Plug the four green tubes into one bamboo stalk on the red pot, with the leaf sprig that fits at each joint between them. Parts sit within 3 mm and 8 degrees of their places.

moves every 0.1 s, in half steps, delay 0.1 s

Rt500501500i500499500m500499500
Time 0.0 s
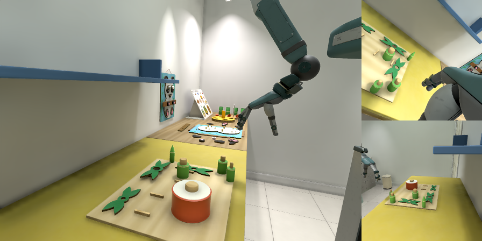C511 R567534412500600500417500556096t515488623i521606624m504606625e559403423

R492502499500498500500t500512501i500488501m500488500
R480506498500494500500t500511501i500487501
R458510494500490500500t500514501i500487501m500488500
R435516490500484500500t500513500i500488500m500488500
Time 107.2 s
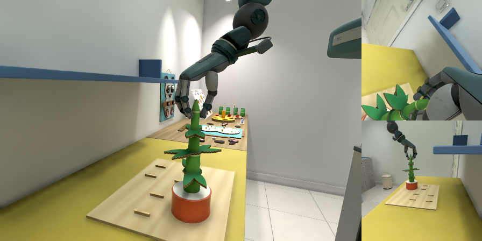C511 R509513358498600504402498481024t514526625i524565625m505565626e560375368

Rt501495500i500508500m501507500
hold
hold
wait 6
R500488502t500489500i500511500m501512500
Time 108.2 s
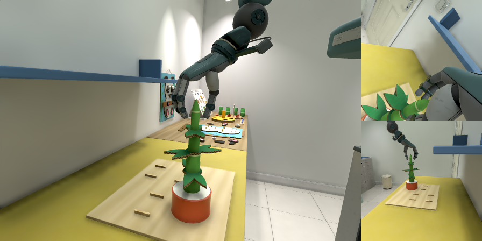C511 R509513358497600504402498481037t515521625i524573625m506573626e560375368

R500474502t500487500i500513500m501513500
R502454500t500489500
R506438501
R530436505
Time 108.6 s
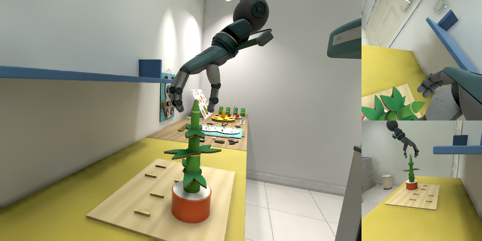C511 R509506358497600504402498481061t515509625i524585625m507585626e566368369

R555446509
R571464512
R573480513
R555492509
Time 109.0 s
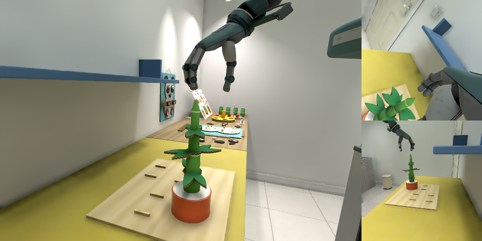C511 R519496359497600504402498481062t515508625i524585625m507585626e575360370

R536496505
R516500503
hold
R500500500
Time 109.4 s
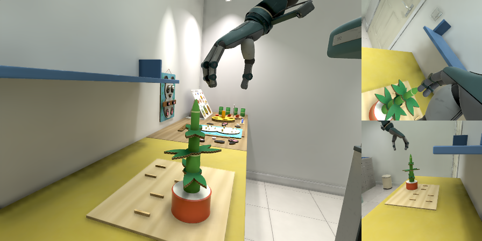C511 R528495361497600504402498481062t515508625i524585625m507585626e578358371

R500500500
hold
hold
hold
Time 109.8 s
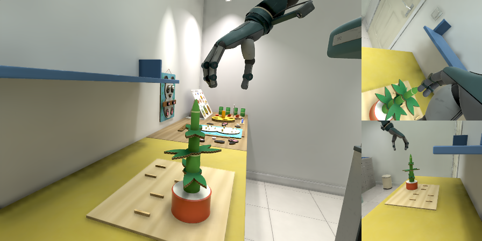C511 R528495361497600504402498481062t515508625i524585625m507585626e578358371

hold
hold
hold
hold
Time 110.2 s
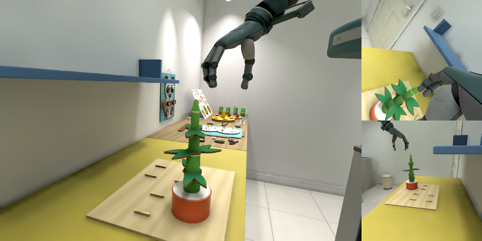C511 R528495361497600504402498481062t515508625i524585625m507585626e578358371

done
